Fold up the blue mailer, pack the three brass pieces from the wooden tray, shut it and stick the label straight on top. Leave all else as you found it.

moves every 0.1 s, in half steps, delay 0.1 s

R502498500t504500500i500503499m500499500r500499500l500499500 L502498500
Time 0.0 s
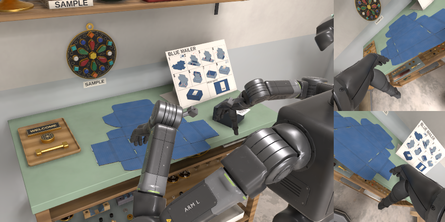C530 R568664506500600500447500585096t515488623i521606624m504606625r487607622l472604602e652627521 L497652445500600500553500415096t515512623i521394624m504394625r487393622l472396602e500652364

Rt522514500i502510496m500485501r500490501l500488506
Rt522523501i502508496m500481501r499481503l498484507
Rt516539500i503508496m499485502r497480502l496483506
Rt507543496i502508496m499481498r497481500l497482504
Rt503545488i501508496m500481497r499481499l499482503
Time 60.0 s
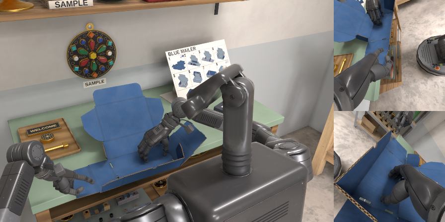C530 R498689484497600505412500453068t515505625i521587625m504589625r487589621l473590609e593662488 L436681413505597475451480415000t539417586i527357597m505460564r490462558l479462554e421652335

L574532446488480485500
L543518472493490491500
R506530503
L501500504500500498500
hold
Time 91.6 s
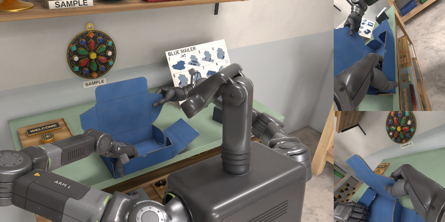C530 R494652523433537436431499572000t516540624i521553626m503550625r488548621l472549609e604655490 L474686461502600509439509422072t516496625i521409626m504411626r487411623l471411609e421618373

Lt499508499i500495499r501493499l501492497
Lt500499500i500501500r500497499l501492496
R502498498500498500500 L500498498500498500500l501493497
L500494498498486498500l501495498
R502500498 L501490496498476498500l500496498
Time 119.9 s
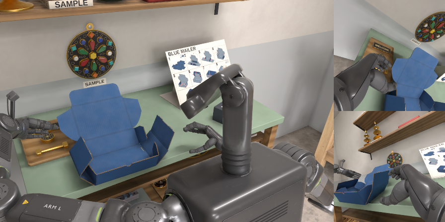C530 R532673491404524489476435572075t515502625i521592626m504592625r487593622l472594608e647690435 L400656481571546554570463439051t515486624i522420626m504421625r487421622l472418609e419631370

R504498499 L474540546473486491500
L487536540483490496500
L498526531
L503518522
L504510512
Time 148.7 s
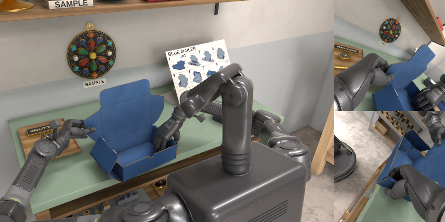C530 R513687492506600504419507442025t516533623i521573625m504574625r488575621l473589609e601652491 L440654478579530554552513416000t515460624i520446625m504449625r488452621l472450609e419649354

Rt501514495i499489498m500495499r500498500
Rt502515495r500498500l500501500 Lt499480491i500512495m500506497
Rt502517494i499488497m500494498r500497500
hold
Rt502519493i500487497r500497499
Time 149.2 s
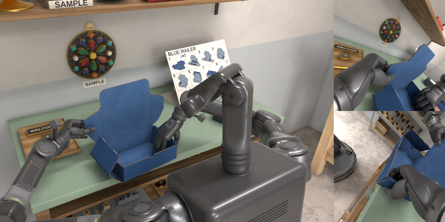C530 R513687492506600504419507442024t515534623i521572625m504573625r488573622l473588610e601652491 L440654478579530554552513416000t516460624i521446625m503449625r488452621l472450609e419649354

Rt503520492r500497499
hold
Rt503521492i500486497m501494499
R502498500500500500500t503522491
Rt503522491i499485497m500494499
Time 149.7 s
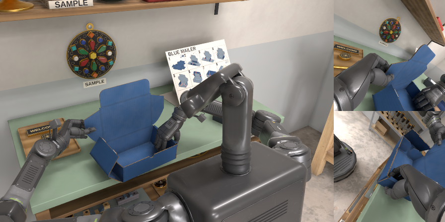C530 R513688492506600504419507442019t516536623i521570625m504571624r488571621l473588610e601652491 L440654478579530554552513416000t516460624i521446625m503449625r488452621l472450609e419649354

Rt502523490i499485496m500493498r500497500
Rt502523490i499484495m500493498
Rt502523489i499484495m500493498r500497500
Rt502522490r500497500
Ri500486496m500495499 L506498499
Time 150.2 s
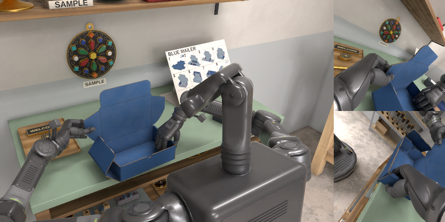C530 R513688492506600504419508442005t517544620i520564624m504565623r488567621l473588610e601652491 L440654478579530554552514416000t515460624i521447625m503449625r488452621l472450609e419649354

Rt502517492i500486496m500496499r500497500
R500496498498500502500t502520490i500484495m500495499r500497499 L506498499
R500496498495498507500t502521489m500495498r500497499
R502494500491498511500t502524488i499483494m500494498r500497500
R504494501492498513500t502525487i499482493m500493498r500498500
R504494501492498513500t503525486i499481493r500497500
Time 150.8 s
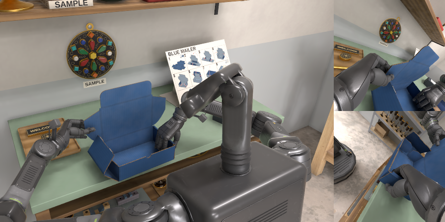C530 R513687492501600500419501441004t517545621i520563624m504564624r488564621l473588610e603654490 L440654478579530554552514416000t515460624i521447625m503449625r488451621l472450609e419649354

R502496500492498513500t503526485i500479492m501492497r500496499l499500500
R502494500493500511500t503527485m501491497r500495499
Rt503528484i500478491m501491496
R500496498498500502500
R500496498t503528483i499477490r501494498
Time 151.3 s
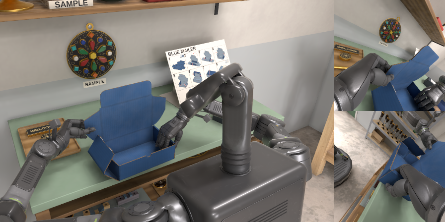C530 R513687492494600495420492440003t517545621i521563625m504564624r488563621l472586610e606656489 L440654478579530554552514416000t515460624i521447625m503449625r488451621l472450609e419649354

hold
hold
R500498500
R500502500
R500508498
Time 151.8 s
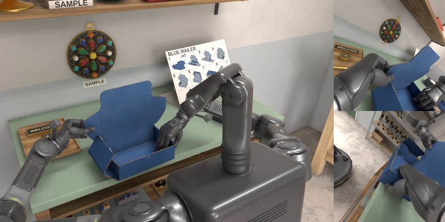C530 R513687492494600495421492440003t516545621i518563624m505563624r488563621l472586610e605656489 L440654478579530554552514416000t515460624i521447625m503449625r488451621l472450609e419649354

R500512498 Lt498479491i499510496r500502499
R500512498t502528484r500494498
hold
hold
Lt499482492i499509496m501506497
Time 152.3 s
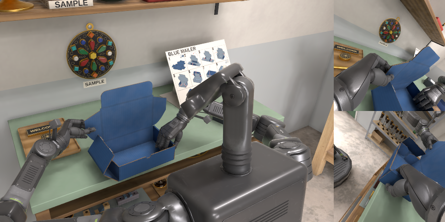C530 R513688492493600495421491440003t516545621i518563624m504563624r488562621l472587610e605657489 L440654478579530554552514416000t515460624i521447625m503449625r487451621l472450609e419649354

R500514500 Lt499492497i500504498m501502499r500501500
Lt500501500i500499500m500499500r500499500
Ll500499500
Rt502527485 Lt500501500i500498500m499498500r500498500l500498500
Lt500502500i500498500m500498500r500498500l500497500
Lt500504500i500496500m500496500r500496500l500495500
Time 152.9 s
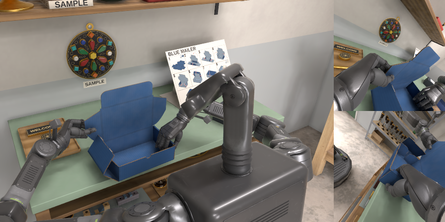C530 R513688492493600495421491440002t516545621i518563624m504563624r488562621l472587610e605657489 L440654478579530554552513416002t515463624i521444625m503447625r487449622l472449609e419649354

Lt500509500i500490500m500488500r500485500l500486500
Rr501493497 Lt500514500i500486500m501485500r500480500l500482500
R502516500 Lt500517500i500483500m501485500r500480500l499482501
Lt500518500i500482500m501483500r501488500l500482500
Rt501526486r500494498 Lt500518500i500482500m500481500r500483500l500481499
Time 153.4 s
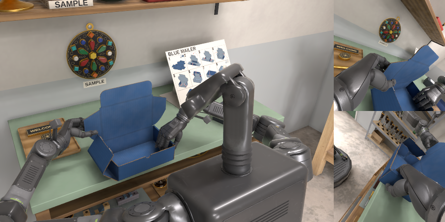C530 R513688492493600495421491440002t516545621i518563624m504563624r488562620l472587610e605657489 L440654478579530554552513416043t515482624i521423625m504426625r487425622l472424610e419649354

Lt500518500i500483500m500481500r500483500l501484498
Lt500518500i500485500m500482500r500480500l501486497
Lt500513500i500488500m500487500r500486500l500491497
Ll499493497
Ll499496498
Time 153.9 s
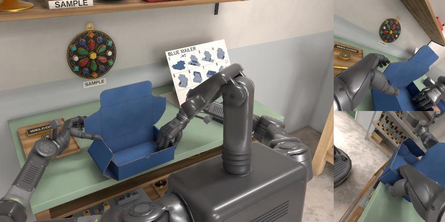C530 R513688492493600495421491440002t516545621i518563624m504563624r487562620l472587610e605657489 L440654478579530554552513416090t515506624i521401625m503401625r487401622l473403606e419649354

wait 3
Rt500525486i502477490m500492497r501493497
L496496497
R502514500 L487494492
L474492485
R502516500 L465492478
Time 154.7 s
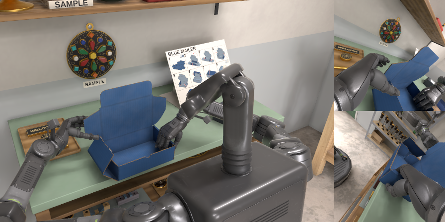C530 R513688492493600495421491440003t516545621i519563624m504563624r488562620l472587610e605657489 L437654477579530554552513416092t515507624i521400625m503400625r487400622l472403606e419649353

L458488469
L452486460
L461490463507504509500
L480496472519510520500
L497504480526514529500e512544496
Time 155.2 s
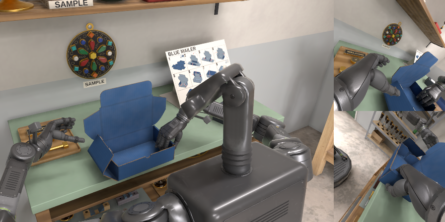C530 R513688492493600495421491440003t516545621i519563624m504563624r488562620l472587610e605657489 L428652469579532553549521415092t515507624i521400625m503400625r487400622l472403606e419651347

L506506485528514533500e517556504
L506506485531514534500e517556508
L506506485531516534500
L506506485531516536500
L508504485531516534500e518544518
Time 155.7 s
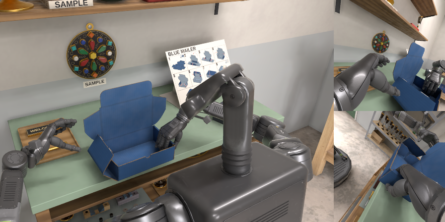C530 R513688492493600495421491440003t516545621i519563624m504563624r488562620l472587610e605657489 L429654465574541553527554420092t515507624i521400625m503400625r487400622l472403606e423663349

L508506485531516534500
L508508485531516534500
L508508485531516534500
L510508485531516534500
L510508485531516534500
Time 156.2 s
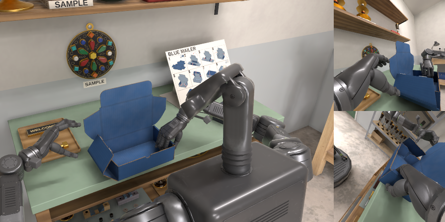C530 R513688492493600495421491440003t516545621i519563624m504563624r488562620l472587610e605657489 L430656461569548555500575434092t515507624i521400625m503400625r487400622l472403606e426670353

L512510484531516534500
L516514484530518532500
L520518485530522532500e507508519
L529526488525524523500
L537532493518526514500
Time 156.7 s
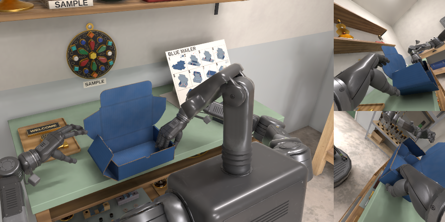C530 R513688492493600495421491440003t516545621i519563624m504563624r488562620l472587610e605657489 L434661457564551557466586461092t515507624i521400625m503400625r487400622l472403606e429675358

Rt500525487m500492497r501492496 L546540498509526505500
L548540500504526501500
L536530501502518500500
L520514501
L506504501500502500500
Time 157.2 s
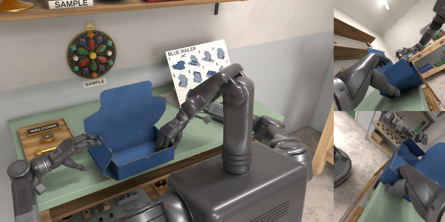C530 R513688492493600495421491440003t516545621i519563624m504563623r488562620l472587610e605657489 L444669456572550548458587472092t515507624i521400625m503400625r487400622l472403606e432678363

L502500500
hold
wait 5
L518504514500502500500
L538508527498502502500
L549508536
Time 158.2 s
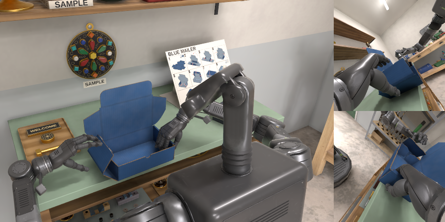C530 R513688492493600495421491440003t516545621i519562624m504562623r488561620l472587610e605657489 L446670458572550547458587472092t515507624i521400625m503400625r487400622l472403606e433680366

L547502532498500502500e506504515
L540494527499500504500
L535488522497500504500
L533488520497500506500
L531494518497500506500
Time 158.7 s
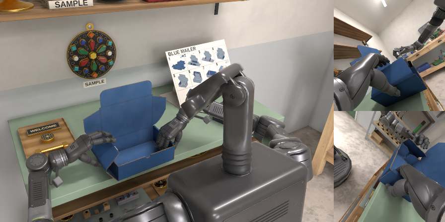C530 R513689492493600495421491440003t516545621i519562624m504562623r488561619l472587610e605657489 L456669465571554546455584470093t515508624i521400625m503400625r487400622l472403606e434680369

L526498517495500507500
L522502513495500507500t500498500
L513502508
hold
Lt501498501
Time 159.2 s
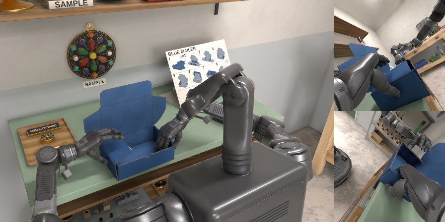C530 R513689492493600495421491440003t516545621i519562624m504562623r488561619l472587610e605657489 L460670468568559544451581468093t515507624i521400625m503400625r487400622l472403606e434679371

hold
hold
hold
L504502501499500504500t500499500i500505500m501504500r500503500l500504502
L504506501495500507500i500506500m501505500l500505502
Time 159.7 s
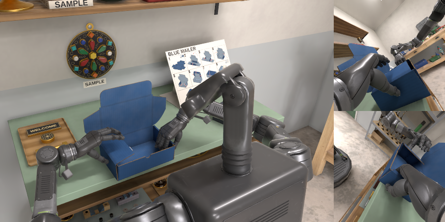C530 R513689492493600495421491440003t516545621i519562624m504562623r488561619l472587610e605657489 L460670468568559544451581468092t515507624i521400625m504400625r487400622l472403606e434679371

L504508501493500509500t499500500i500505500m500505500r500504500l500505502
L502508502493500509500t500500501i500505500m500505500r500504500l500504501
L504508501495500511500i500506500m500505500r500504500l500506501
L504508501495500509500t500499500i500506500m500505500r500504500l500508501
L502506500493500511500t500499500i500506500m500505500r500504500l500507500
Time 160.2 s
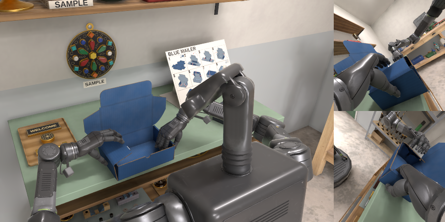C530 R513689492493600495421491440003t516545621i519563624m504562623r488561619l472587610e605657489 L461672469563567540444575464084t515509624i521410625m504409625r487406622l473412609e433677371

L502506500493500511500i500506500m500505500r500504500l500505500
L502506502492500513500i500506500m500505500r500504500l500505500
Rm500493497r500494497 L504508501492500513500i500501500m500505500r500504500l500506500
L504506501490500515500i500498500m500505500r500504500l500505500
L504506499490500515500i500498500m500505500r500504500l500505500
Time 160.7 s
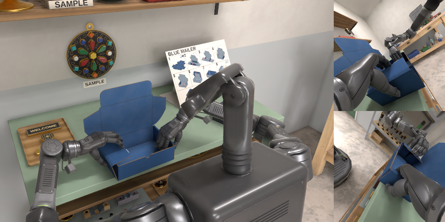C530 R513689492493600495421491440003t516545621i519563624m503562623r488562619l472587610e605657489 L461675469555575536437566459077t515508624i521417625m504416625r487413622l473423609e431673372

L502506500490500515500t500491502i500505500m500501500r500508500l500497500e486476504
R502516500 L502506500490500515500t500490502r500508500
L502506500490500515500
L502508500490500515500i500503500m500502500
L500510500490500517500i500504500m500504500
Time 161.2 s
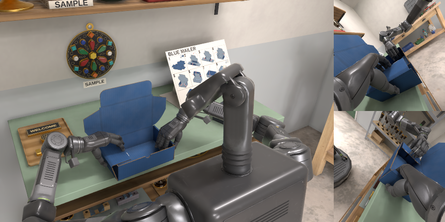C530 R513689492493600495421491440003t516545621i519563624m503562623r487562619l472587610e605657489 L461676469546584529430554454069t515501625i521419625m504416625r487422622l473421609e429669373

L500514500488500520500r500502499
L500518500485500522500t500498500i500503500m500503500
L500522500481500527500r500501500
L500522500480500529500t500499500
L500522500483500526500
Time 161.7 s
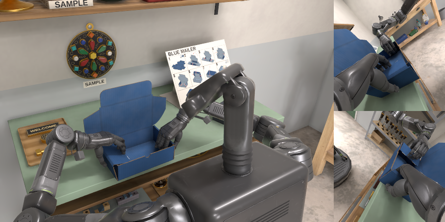C530 R513689492493600495421491440003t516545621i519563624m503562623r487562619l472587610e605657489 L461679469529594519421534449065t515498626i521419625m504417625r487422621l473421609e427663377

L500518500488500516500r500501500
Lt500499500i500504500m500502500l499501500
hold
Lt500499500r500501500l500501500
Lt500499500i500504500m500502500l500501500
hold
Ll500501500
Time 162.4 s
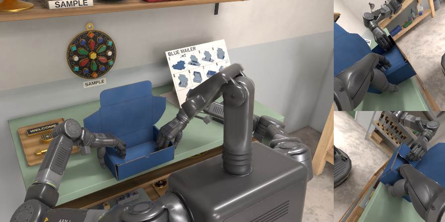C530 R513689492493600494421491440003t516545621i519563624m503562623r487562619l472587610e605657489 L461682469520597512418523447061t515496626i521420626m504419626r487422622l472422609e427661379

L500502498500500502500m500502499
L500506498497502508500r500501500l500501500
L500510498490502515500t500499500
L500512498486500520500r500501500
L500512498487500522500i500503499m500501500r500501500
L500512498488500520500i500503499l500501500
